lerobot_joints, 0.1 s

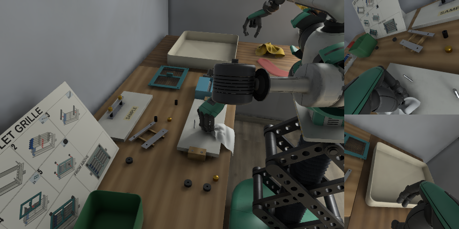R joints 86 142 -70 130 92 -58 22, 266 -545 221, 0 0 -100, 88 -47 0, 34, tips 15 22 124, 24 72 125, 7 71 125, -10 40 66, -22 39 60. L joints 105 25 -114 121 64 -101 148, 403 84 45, 0 1 -100, -64 -77 -1, 0, tips 12 -52 121, 21 -45 124, 3 -52 127, -12 -47 122, -27 -48 109. Torso joints 224. Camera 334 863 638, 21 -79 -57, -97 -25 0
{"right_j1.pos": 85.9, "right_j2.pos": 141.6, "right_j3.pos": -70.2, "right_j4.pos": 130.4, "right_j5.pos": 91.7, "right_j6.pos": -57.6, "right_j7.pos": 22.4, "right_grip.pos": 36, "right_thumb_x.pos": 14.9, "right_thumb_y.pos": 22.2, "right_thumb_z.pos": 124.3, "right_index_x.pos": 23.8, "right_index_y.pos": 71.7, "right_index_z.pos": 125.4, "right_middle_x.pos": 6.8, "right_middle_y.pos": 71.4, "right_middle_z.pos": 125.0, "right_ring_x.pos": -9.7, "right_ring_y.pos": 40.0, "right_ring_z.pos": 66.3, "right_little_x.pos": -21.6, "right_little_y.pos": 39.1, "right_little_z.pos": 59.9, "left_j1.pos": 104.9, "left_j2.pos": 25.3, "left_j3.pos": -113.7, "left_j4.pos": 121.5, "left_j5.pos": 64.1, "left_j6.pos": -101.0, "left_j7.pos": 148.2, "left_grip.pos": 0, "left_thumb_x.pos": 12.3, "left_thumb_y.pos": -52.2, "left_thumb_z.pos": 120.9, "left_index_x.pos": 21.5, "left_index_y.pos": -45.4, "left_index_z.pos": 124.0, "left_middle_x.pos": 2.6, "left_middle_y.pos": -52.2, "left_middle_z.pos": 127.3, "left_ring_x.pos": -12.4, "left_ring_y.pos": -46.7, "left_ring_z.pos": 121.8, "left_little_x.pos": -27.0, "left_little_y.pos": -48.4, "left_little_z.pos": 109.2, "t1.pos": 223.5}

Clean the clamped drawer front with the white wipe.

{"right_j1.pos": 85.9, "right_j2.pos": 141.4, "right_j3.pos": -70.2, "right_j4.pos": 130.2, "right_j5.pos": 91.7, "right_j6.pos": -57.6, "right_j7.pos": 22.4, "right_grip.pos": 36, "right_thumb_x.pos": 15.1, "right_thumb_y.pos": 22.7, "right_thumb_z.pos": 124.5, "right_index_x.pos": 23.9, "right_index_y.pos": 71.9, "right_index_z.pos": 125.4, "right_middle_x.pos": 7.0, "right_middle_y.pos": 71.3, "right_middle_z.pos": 125.2, "right_ring_x.pos": -9.7, "right_ring_y.pos": 40.1, "right_ring_z.pos": 66.4, "right_little_x.pos": -21.5, "right_little_y.pos": 39.1, "right_little_z.pos": 60.0, "left_j1.pos": 108.0, "left_j2.pos": 40.5, "left_j3.pos": -119.2, "left_j4.pos": 128.9, "left_j5.pos": 57.4, "left_j6.pos": -96.6, "left_j7.pos": 142.0, "left_grip.pos": 0, "left_thumb_x.pos": 19.9, "left_thumb_y.pos": -78.9, "left_thumb_z.pos": 104.1, "left_index_x.pos": 18.3, "left_index_y.pos": -28.3, "left_index_z.pos": 114.8, "left_middle_x.pos": 5.7, "left_middle_y.pos": -35.6, "left_middle_z.pos": 119.2, "left_ring_x.pos": -12.4, "left_ring_y.pos": -46.7, "left_ring_z.pos": 121.8, "left_little_x.pos": -27.1, "left_little_y.pos": -48.5, "left_little_z.pos": 109.2, "t1.pos": 222.9}
